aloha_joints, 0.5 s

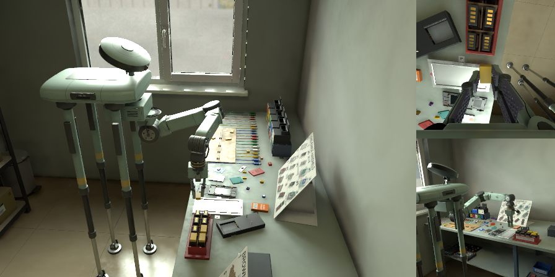R joints -2 110 86 104 69 89 -18, 516 -379 909, -1 1 -100, -100 -9 1, 24. Torso joints 609. Base. Camera 639 -1603 1809, -6 89 -46, 100 6 0
[-0.037, 1.919, 1.505, 1.823, 1.209, 1.551, -0.313, 0.20, 0.609, 0.000, 0.000, 0.000]

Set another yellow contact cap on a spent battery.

[0.311, 1.875, 1.599, 1.422, 1.261, 1.585, -0.146, 0.18, 0.609, 0.000, 0.000, 0.000]
